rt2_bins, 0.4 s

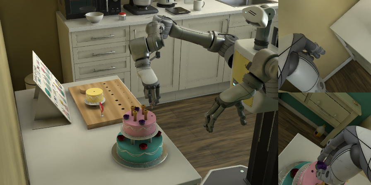R 606 130 248, -1 0 -100, -13 99 0, 15, tips 16 34 134, 25 65 136, 7 65 135, -11 46 61. L 463 501 343, 1 0 -100, -100 0 -1, 104, tips 9 10 133, 25 -112 135, 6 -113 135, -11 -113 131. Base. Camera 956 1390 947, -20 -87 -45, -97 23 -1

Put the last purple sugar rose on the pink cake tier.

0 128 132 118 128 127 134 255 128 128 128 128 128 128 128 128 128 128 128 128 128 128 128 128 128 128 0 128 128 128 128 128 128 128 128 128 128 128 128 128 128 128
